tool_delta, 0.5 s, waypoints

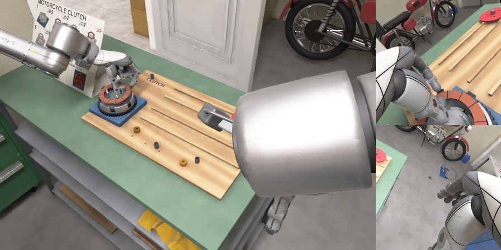R 143 355 219, 0 100 0, 76 0 65, 104, tips 9 -10 133, 25 112 135, 7 113 135, -11 113 131. L -202 581 755, 19 98 -8, -84 12 -52, 3, tips 17 -37 122, 19 -66 124, 7 -48 71, -11 -46 63. Camera 659, -1 71 71, 100 2 0

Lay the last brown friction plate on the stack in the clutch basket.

R499500500500500500500 L498502510500500500497t500495498i501505498m500500500r500500500
